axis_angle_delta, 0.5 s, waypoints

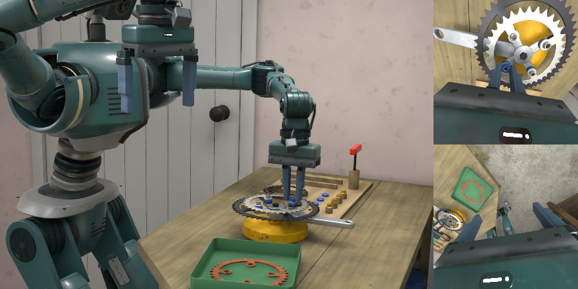R 436 -400 1206, 0 1 -100, -39 -92 0, 110. L 509 80 940, 0 0 -100, -100 0 0, 18. Base. Camera 945 -1261 1339, -42 89 -20, 90 43 1

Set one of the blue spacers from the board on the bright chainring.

left position: 0.0 0.0 -0.2; rotation: -0.64 -0.73 0.26 0.1; gripper: 3.3
base: 0.0 0.0 0.0
